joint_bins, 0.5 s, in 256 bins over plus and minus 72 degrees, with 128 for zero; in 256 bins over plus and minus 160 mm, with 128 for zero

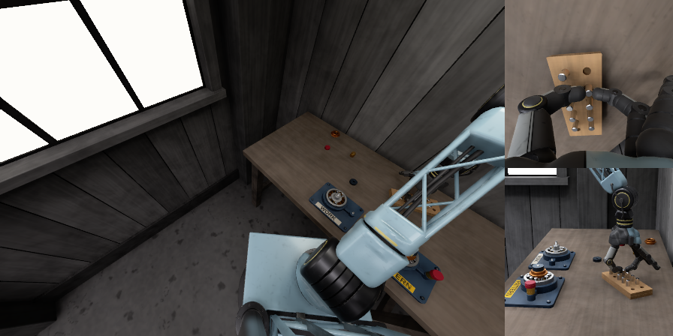R joints 45 45 -10 98 11 38 -39, 483 -556 898, 0 0 -100, 93 -38 0, 10, tips 0 -17 158, 30 125 157, 0 16 160, -30 125 157. Torso joints 548. Base. Camera 13 209 1689, 58 5 -81, 9 -100 0

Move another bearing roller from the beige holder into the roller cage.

128 126 128 128 128 130 128 0 128 132 125 128 119 135 128 121 124 128 118 136 128 128 128 128
